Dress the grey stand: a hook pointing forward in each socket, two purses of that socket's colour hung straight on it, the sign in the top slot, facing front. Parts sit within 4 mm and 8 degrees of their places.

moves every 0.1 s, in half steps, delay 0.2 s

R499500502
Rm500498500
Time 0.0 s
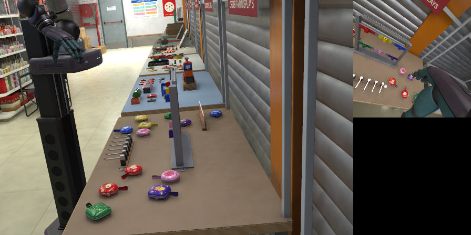C518 R394544583500600500596500473096t515488623i521606624m504606625r487607622l472604602e358438656

Ri498500500m500481499r500489501l500498501
Ri496500500m500456485r500458494l502476507
Ri495500500m502445462r502437467l506446496
Rm502459456r503449447l507439468
Ri498500500m502483469r502477457l505462455
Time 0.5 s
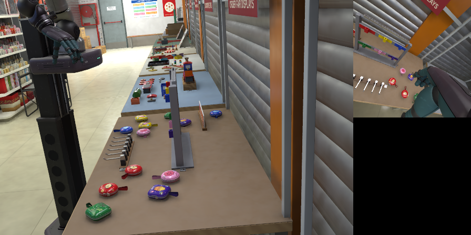C518 R394544583500600500596500473086t515488623i518605624m504572617r487577620l473589608e358438656

Rm501496487l501489465
Rm500499494l500500486
Rt500501500i500499500m500500496r500501495l500501493
R513498501495500507500t500512501i500489501m500500497
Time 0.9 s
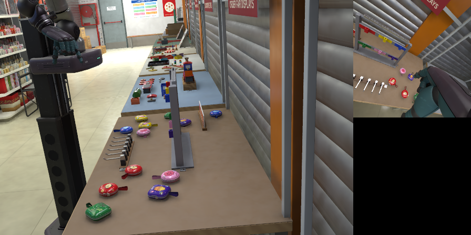C518 R394544583500600500596500473072t515488623i516605624m506544578r490539571l478538564e358438656

R532498501490500518500t500514501i500488501
R552504501477500532500t500515501i500485501
R560512502465498546500t500513500i500486500
R558518501454494550500t500513500i500487500
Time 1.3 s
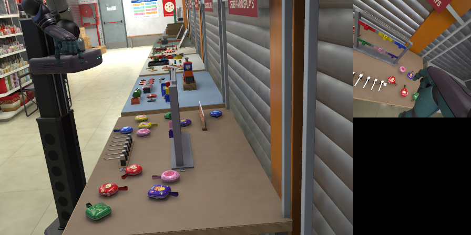C518 R397544583494600497596505473054t515500624i516594625m506544575r490540566l478539559e359438657

R552518501450490546500t500513500i500488500
R544516500452488536500t500512500i500488500
R537512501457484523500t500510500i500490500
R528512501463482514500t500507500i500495500
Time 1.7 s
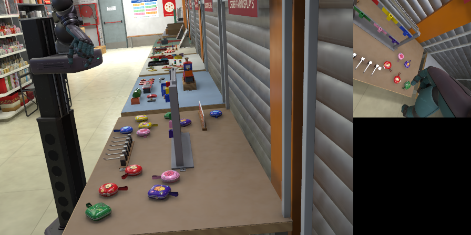C518 R405547582467590471593526473030t515515624i516577625m506544575r490540566l478539559e368436663

R521512503466480509500t500502500i500498500
R520512500466476507500i500498500
R527516499459462499500t500505499i500492499m500500498r500500499l501500499e528504497
R532520497453444493500t500501500i499499500m500500499r501500500l501500500e519508471
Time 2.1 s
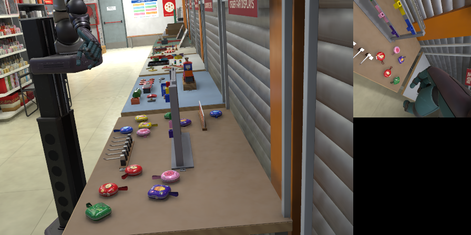C518 R411549581463577448593528476019t515523624i516570625m506544575r490540566l478539559e374436666

R533522495455432483500m500500501r501500500e504516441
R534520491462424477500m500500501r500500501l500500501e496524413
R532520486473418473500i500502500r499500500e487536394
R528520482479414473500
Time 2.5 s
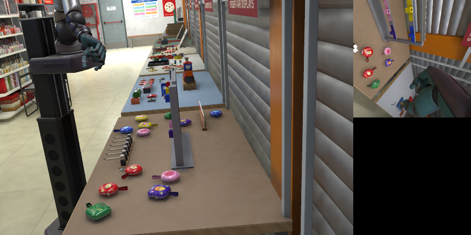C518 R417551579489560421598521501016t515525624i515568625m506544574r491540566l479539559e378437662

R523522477487412475500
R514526473494412478500
R506532472500410485500
R497538472506410492500
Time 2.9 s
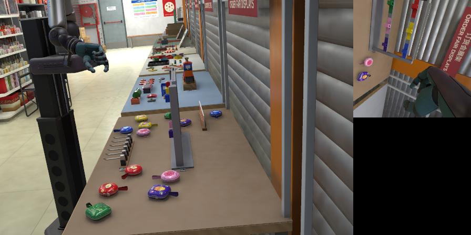C518 R425554576539548422587508549018t515524624i515569625m506544574r490540566l479539560e376444643

R494540478509414500500
R492540483512422507500
R493536490510438511500
R495532496510456513500
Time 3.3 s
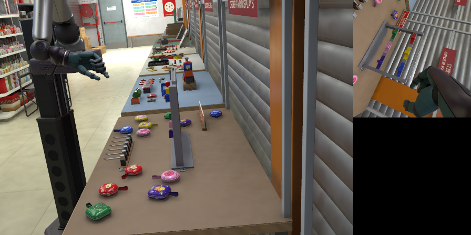C518 R426561572575548455550502586018t515524624i515569625m506544574r490540566l479539560e375459623

R498522499505476509500
hold
hold
hold
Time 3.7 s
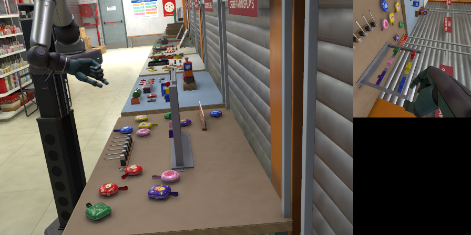C518 R426566572581554478527500596018t515524624i515569625m506544574r490540566l479539560e378469614

hold
hold
R498496504
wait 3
B499499502
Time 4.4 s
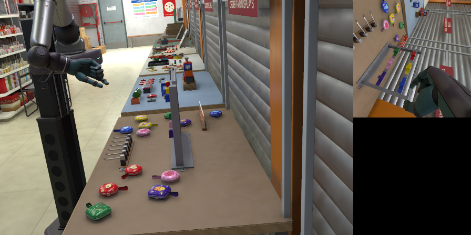C518 R426566572581555478526500596018t515524624i515569625m506544574r490540566l479539560e378469614

B492496511
B479489528
B466481545
B457475557
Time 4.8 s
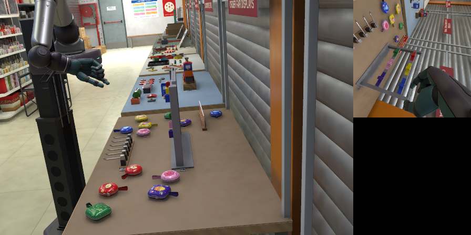C518 R427566573581555480524500597018t515524624i515569625m506544574r490540566l479539560e378469614

R494498499 B453472562
B454473561
B460477554
B471484540
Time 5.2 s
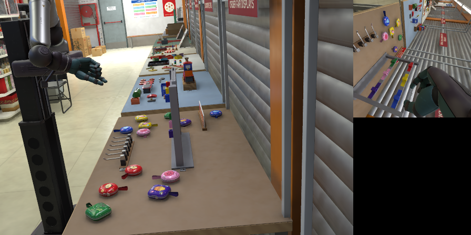C518 R423566582584554494507500600018t515524624i515569625m506544574r490540566l479539560e370469614

B485491522
hold
hold
hold
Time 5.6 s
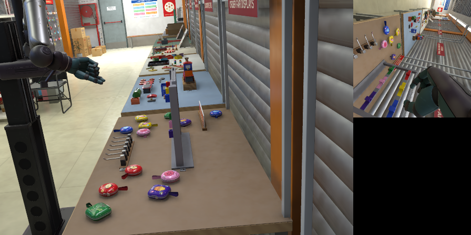C518 R422566586584554502497500600018t515524624i515569625m506544574r490540566l479539560e364469613

hold
hold
hold
hold
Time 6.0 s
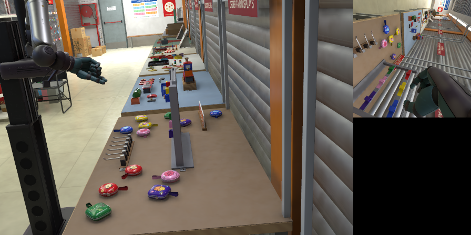C518 R423566586584555502497500600018t515524624i515569625m506544574r490540566l479539560e365469613

hold
hold
R499504502
R497512501e500514500
R497524503e500526500
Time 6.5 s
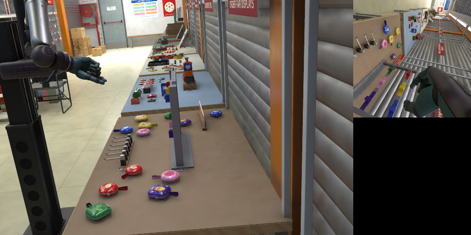C518 R423566586584555502497500600018t515524624i515569625m506544574r490540566l479539560e365469613

R497536503e499538502
R498544504e500546500
R499556502e502554496
R499558502e502556496
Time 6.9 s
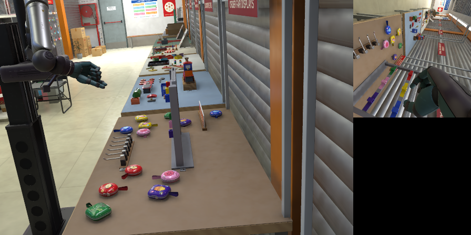C518 R423571586584555502497500600018t515524624i515569625m506544574r490540566l479539560e365473612

R499554502e501554498
R498552504e500552500
R498550504e500552500
R497548503e500550500
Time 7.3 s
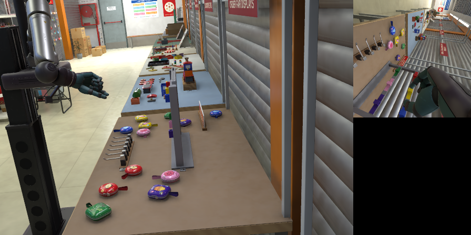C518 R423581586584554502497500600018t515524624i515569625m506544574r490540566l479539560e365483612

R497548501e500550500
R497546501e500550500
R499550502e500552500
R498552504e500552500
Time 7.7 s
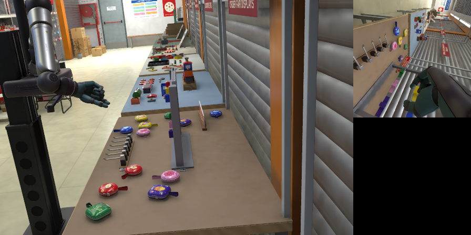C518 R423591586584554502497500600018t515524624i515569625m506544574r490540566l479539560e365492612

R498550504e500550500
R498546504e500548500
R497544501e499546502
R497546501e499548502
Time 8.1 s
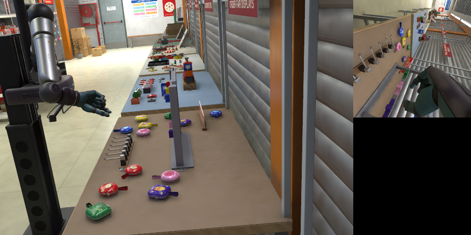C518 R423600586584555502497500600018t515524624i515569625m506544574r490540566l479539560e365501612

R497550501e500552500
R499550502e500552500
R499550502e500552500
R499550502e500552500
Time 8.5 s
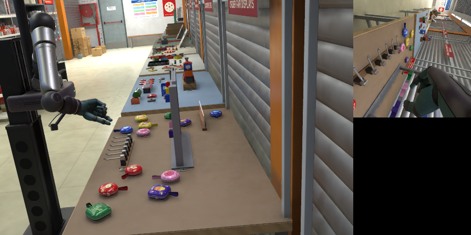C518 R423608586584555502497500600018t515524624i515569625m506544574r490540566l479539560e365510612

R498550504e500552500
R498550504e500552500
R498548504e499550502
R499542502e498546504
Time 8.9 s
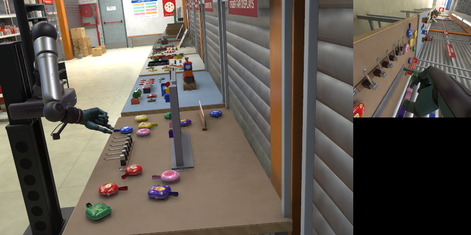C518 R423618586584554502497500600018t515524624i515569625m506544574r490540566l479539560e365519612

R497532501e498540505
R497520501e498526504
hold
hold
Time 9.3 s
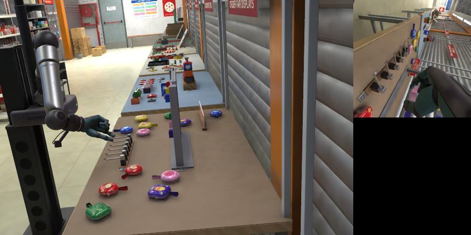C518 R423625586584555502497500600018t515524624i515569625m506544574r490540566l479539560e365527612

R499502502
hold
hold
hold
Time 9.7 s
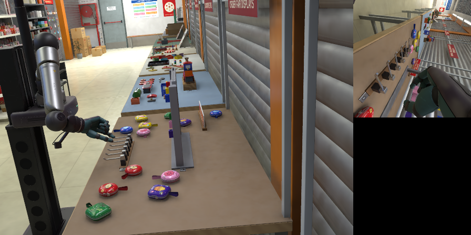C518 R423626586584555502497500600018t515524624i515569625m506544574r490540566l479539560e365529613

R512510503
R522524501
R521544503
R508558501
R504556500
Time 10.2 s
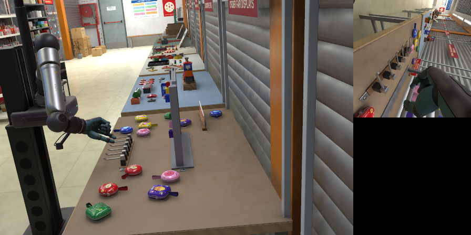C518 R424628586584554502497500600018t515524624i515569625m506544574r490540566l479539560e366530612

R506546501
R508526501
hold
hold
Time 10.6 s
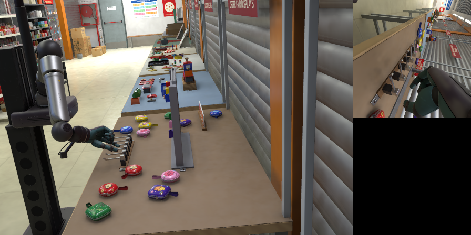C518 R426637586584555502497500600018t515524624i515569625m506544574r490540566l479539560e368537608

hold
R504514502
R510530502
R516542503
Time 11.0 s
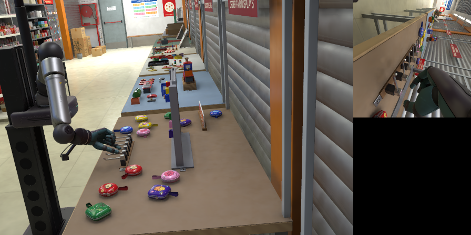C518 R427639586584554502497500600018t515524624i515569625m506544574r490540566l479539560e369538608

R516540503t500506500i500496500
R510526502
R503514503i500495500
Rt500505500i500495500
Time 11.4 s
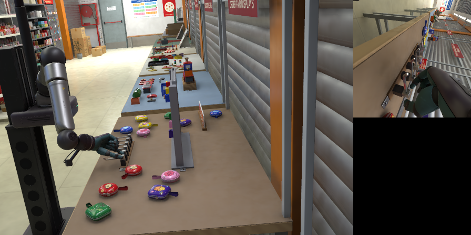C518 R430646586584555502497500600014t515527625i515568625m506544574r490540566l479539560e371543606

Rt500504500i500495500
Rt500504500i500495500
Rt500505500i501495500
Rt500502499i500497499
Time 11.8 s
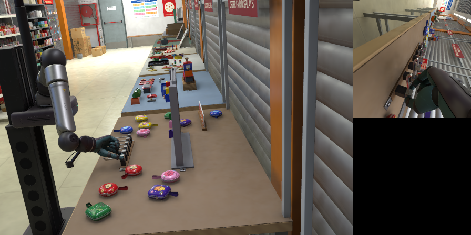C518 R430647586584555502497500600006t515532625i515562626m506544574r490540566l479539560e372545606

R497494501t501507498i501493498m500500498r500500498l500500499
R497476501t501512496i502489496m500500497r500500497l501500497
R501452503t501513496i502488496m500500497
R516436503t501514496i502487496m500500497r500500497l501501497
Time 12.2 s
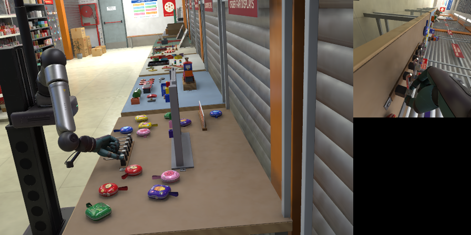C518 R430646586584555502497500600004t515533624i516560625m506544573r490540565l479539559e372545606

R535432504t501513496m500500497r500500497
R570438504m500500497l500500498e513476525
R602442507501500503500m500500497r500500497l500500498e526490525
R622444510
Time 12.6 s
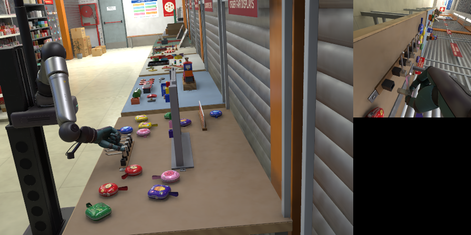C518 R434636586584555502497500600003t515534624i516560626m506544569r490540562l479540555e372539609

R630440511500500504500m500500497r500501497l500501498
R631436509
R627432510499500502500m500500497r500501498l500501498
R616432509499500502500
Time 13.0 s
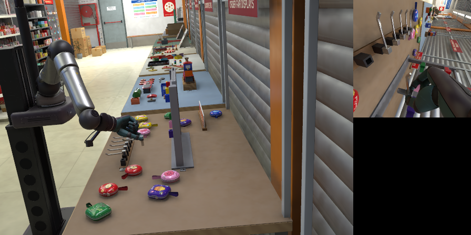C518 R456626587582557503497499600003t515534624i516560626m507544566r490540559l478541553e378538614

R601436509
R582452507m500501498r500501499l500501499
R563468506500500500500
R538484503
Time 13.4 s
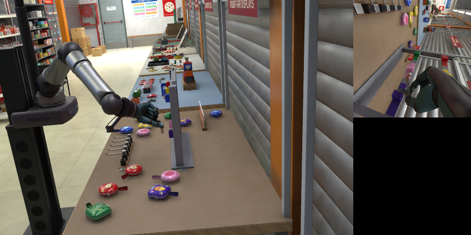C518 R476615589581558503497500600003t515534624i516560626m507544564r490541557l478541552e386541618

Rr500501499
hold
hold
hold
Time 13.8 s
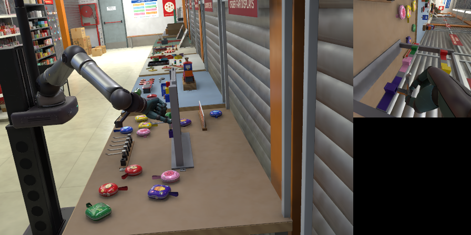C518 R483613589581558503497499600003t515534624i516560626m507545562r490542556l478542551e390545619

R499498502
R499498502502500501500
R500498500503500503500
R498500499505500504500
R498502499503500503500
R497504501
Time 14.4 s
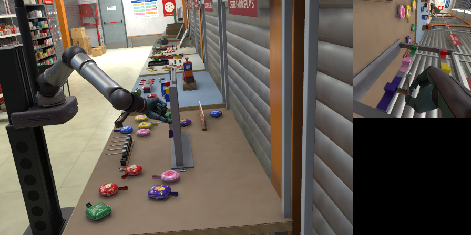C518 R483613589581559503497498600003t515534624i516560626m507545562r490542556l478542551e390545619

R499506502
R498510504
R499512502
R497512501
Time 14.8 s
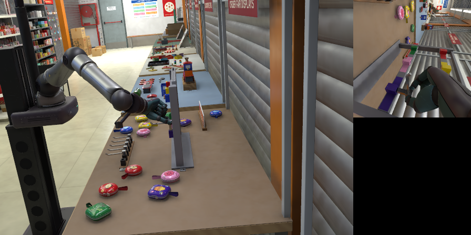C518 R483614589580560504497497600003t515534624i516560626m507545562r490542556l478542551e390547618

R497512501
R497512501
R497512503
R497512503
